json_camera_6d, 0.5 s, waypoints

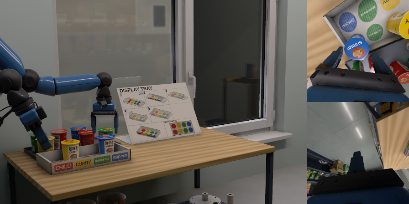R -328 133 1347, 43 86 26, -29 -14 95, 0. L -213 127 1948, 2 99 15, -100 1 9, 88. Base. Camera 1357, -2 -99 -16
{"right": {"position": [-0.328, 0.133, 1.347], "rotation": [-0.855, 0.483, -0.187, -0.286, -0.139, 0.948], "gripper": 0.000}, "left": {"position": [-0.213, 0.127, 1.948], "rotation": [-0.084, 0.153, -0.985, -0.996, 0.006, 0.086], "gripper": 0.088}, "base": [0.000, 0.000, 0.000]}

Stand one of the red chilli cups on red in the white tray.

{"right": {"position": [-0.328, 0.132, 1.347], "rotation": [-0.855, 0.484, -0.186, -0.286, -0.141, 0.948], "gripper": 0.000}, "left": {"position": [-0.310, 0.111, 2.030], "rotation": [-0.335, 0.149, -0.930, -0.942, -0.040, 0.332], "gripper": 0.088}, "base": [0.000, 0.000, 0.000]}
